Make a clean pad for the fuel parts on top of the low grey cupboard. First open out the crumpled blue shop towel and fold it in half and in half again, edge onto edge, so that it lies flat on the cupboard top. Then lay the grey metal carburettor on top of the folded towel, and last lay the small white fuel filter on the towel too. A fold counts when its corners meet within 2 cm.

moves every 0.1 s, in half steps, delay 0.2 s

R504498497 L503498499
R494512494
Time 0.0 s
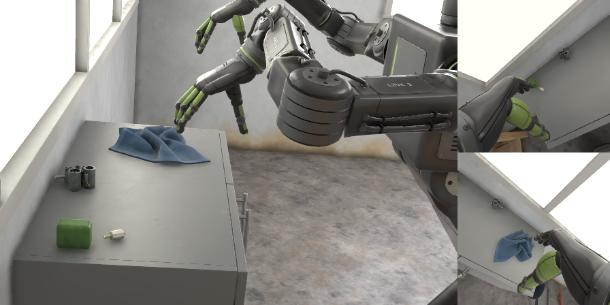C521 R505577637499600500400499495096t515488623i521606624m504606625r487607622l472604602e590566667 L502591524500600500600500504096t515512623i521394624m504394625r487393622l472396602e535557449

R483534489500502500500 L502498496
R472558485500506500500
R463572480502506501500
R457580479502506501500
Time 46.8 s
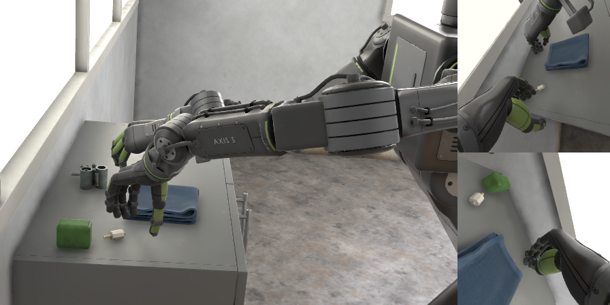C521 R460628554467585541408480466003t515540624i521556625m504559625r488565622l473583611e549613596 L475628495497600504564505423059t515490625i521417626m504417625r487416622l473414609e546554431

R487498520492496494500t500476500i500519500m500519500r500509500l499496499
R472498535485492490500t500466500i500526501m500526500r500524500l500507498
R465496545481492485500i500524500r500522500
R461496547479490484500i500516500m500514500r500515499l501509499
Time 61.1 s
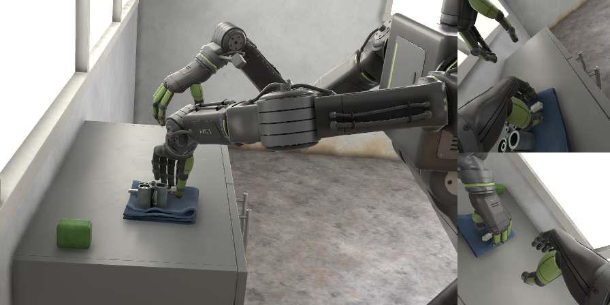C521 R482611591493600502409495459062t515508624i521585625m504585625r487586621l473588610e560609628 L487639560497599510522511403034t515477624i521429625m504429625r488429622l472429610e531569472

L517420459500486500500e501422451
L525438436500480500500e512410439
Re498498504 L532458419500476500500
L534470411500472500500e529416436
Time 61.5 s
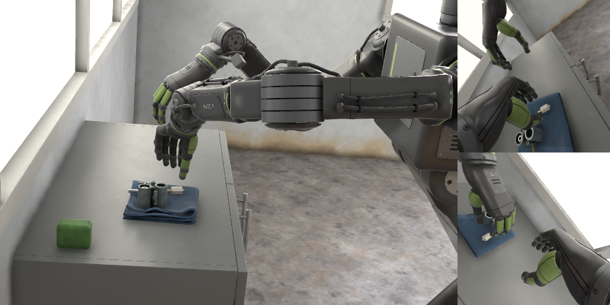C521 R482611591493600502409495459062t515508624i521585625m504585625r487586621l473588610e560610628 L489623554496599510529511405035t515478624i521429625m504429625r488428622l472427610e532551461

L534468411500470500500e537426436
L536476411499472497500e541452431
L535474414501472498500e545480420
L530478427500476500500e540496429
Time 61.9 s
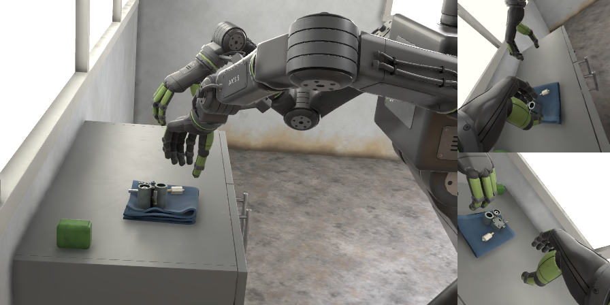C521 R482611591493600502409495459062t515508624i521585625m504585625r487586621l473588610e560609629 L495618537494599509545511412035t515478624i521429625m504429625r488428622l472427610e537537450

L522484446500482500500e532500449
L511492472
hold
L502498501
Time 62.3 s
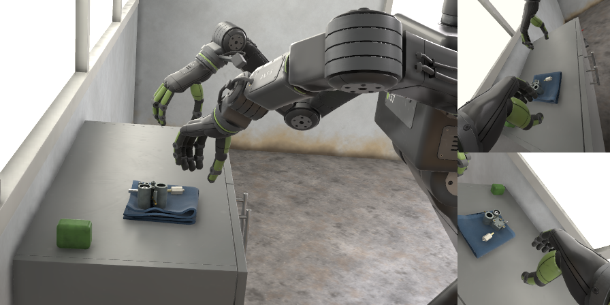C521 R482610590493600502409494459062t515508624i521585625m504585625r487586621l473588610e560609629 L501613522493599509560511421035t515478624i521429625m504429625r488428622l472427610e546534435

hold
hold
hold
hold
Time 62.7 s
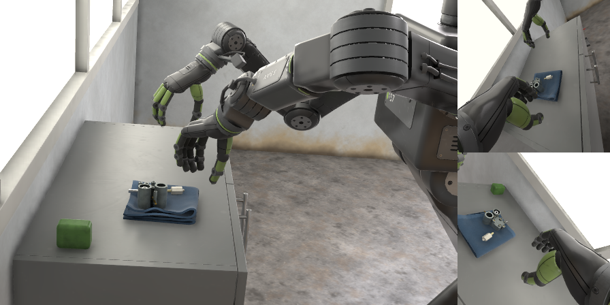C521 R482611591493600502409495459062t515508624i521585625m504585625r487586621l473588610e560609629 L502613521493599508561511421035t515478624i521429625m504429625r488428622l472427610e547534434

hold
hold
hold
hold
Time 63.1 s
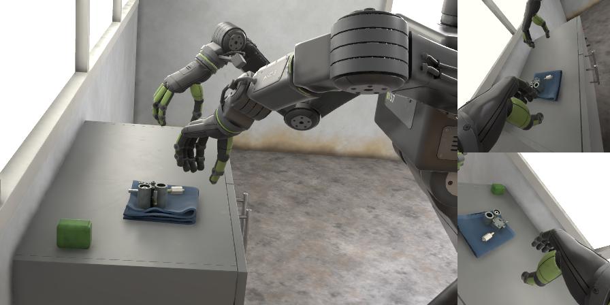C521 R482611591493600502409495459062t515508624i521585625m504585625r487586621l473588610e560609629 L502613521493599508561511421035t515478624i521429625m504429625r488428622l472427610e547534434

hold
hold
hold
hold
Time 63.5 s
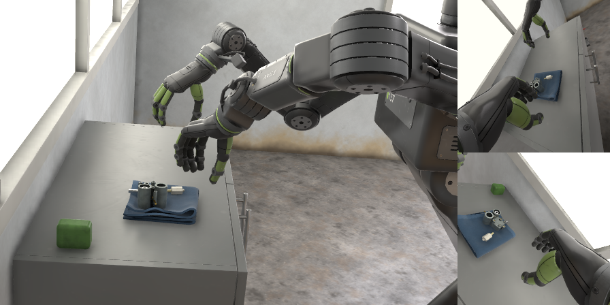C521 R482611591493600502409495459062t515508624i521585625m504585625r487586621l473588610e560609629 L502613521493599508561511421035t515478624i521429625m504429625r488428622l472427610e547534434

done
